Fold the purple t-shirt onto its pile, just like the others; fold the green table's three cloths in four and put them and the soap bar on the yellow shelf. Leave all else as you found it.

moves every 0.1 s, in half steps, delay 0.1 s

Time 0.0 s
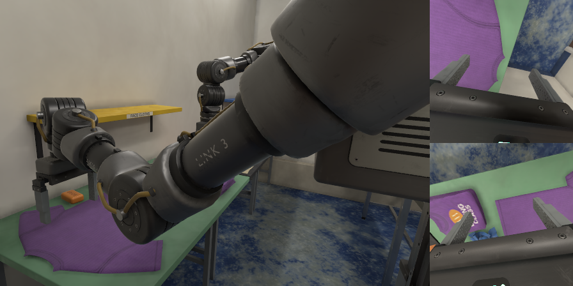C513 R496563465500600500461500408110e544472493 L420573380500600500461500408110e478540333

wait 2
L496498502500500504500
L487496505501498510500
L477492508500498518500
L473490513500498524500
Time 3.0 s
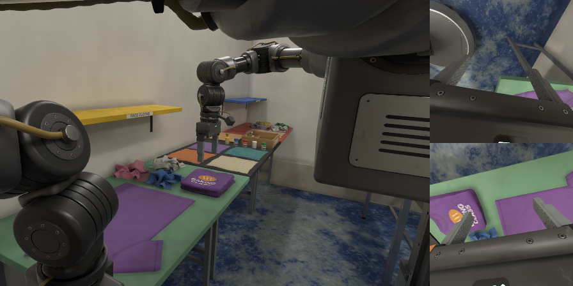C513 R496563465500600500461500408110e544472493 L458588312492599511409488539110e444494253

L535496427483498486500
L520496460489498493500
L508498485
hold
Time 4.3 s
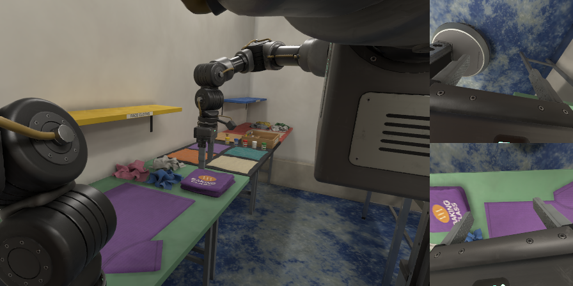C513 R495566454500600500481500402108e537471490 L465587298500600500408500539110e446490248

R492520439500464500460
R492518439500466500460
R492518439500464500468
R492518439498464500500
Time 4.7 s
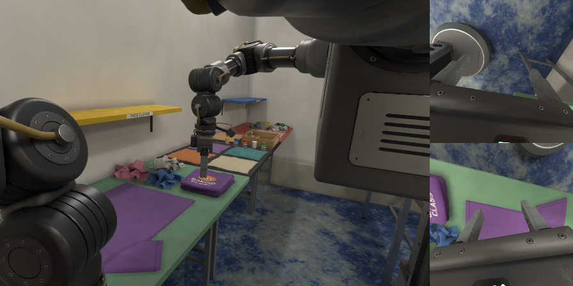C513 R493570442500600501507501400062e528474484 L465587299500600500408500539110e446490248

R494520439498464500500
R494520441500466500500e454510461
R492520439500466500500
R490518439500464500500
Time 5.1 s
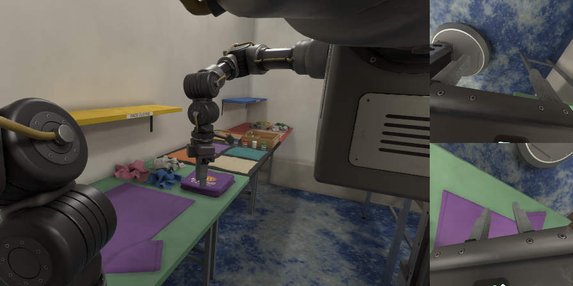C513 R491574429500600500532500405040e519477477 L465587299500600500408500539110e446490248

R492518439500464500500
R492520439500464500500 L500500500
R492520439500464500500
R492520439500464500500
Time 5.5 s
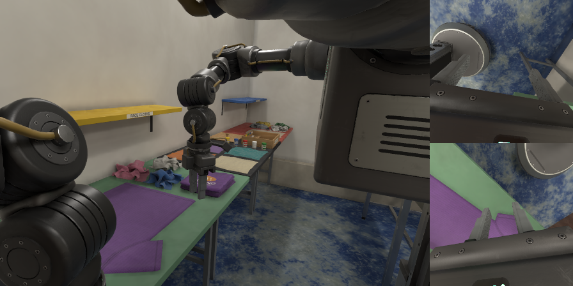C513 R490578416500600500556500417040e509480467 L465587299500600500408500539110e446490248

R492518439500466502500e465514450
R494518439498466500500e467512449
R494520439498464500500e467512445
R492520439500464500500
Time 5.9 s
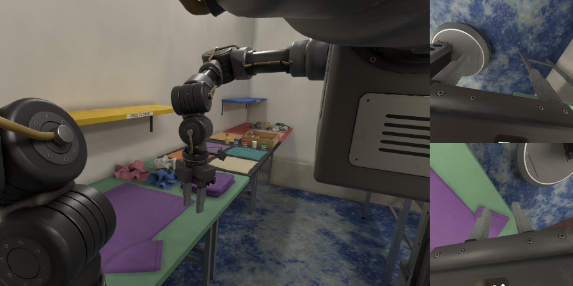C513 R488582404500600500575500434040e502484456 L465587299500600500408500539110e446490248

R492520439500464500500
R492518441500466500500
R495514451500472500500
R495510465500480502500
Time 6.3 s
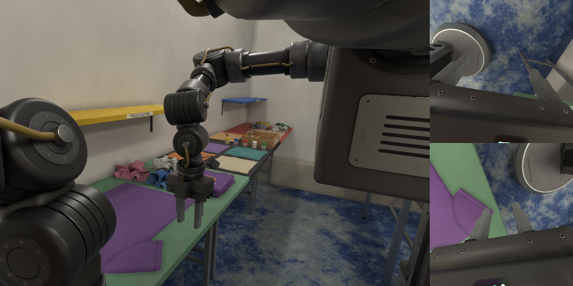C513 R486586391501600500589500455040e496487444 L465587299500600500408500539110e446491248

R498506484500488502500
hold
hold
hold
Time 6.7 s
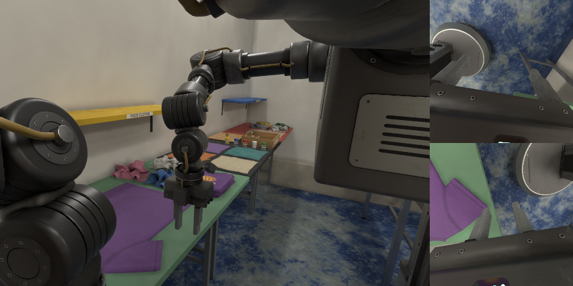C513 R486588388500600500592500462040e494488440 L465587299500600500408500539110e446491248

hold
B500500498
B500500492
B500500483
B500500474
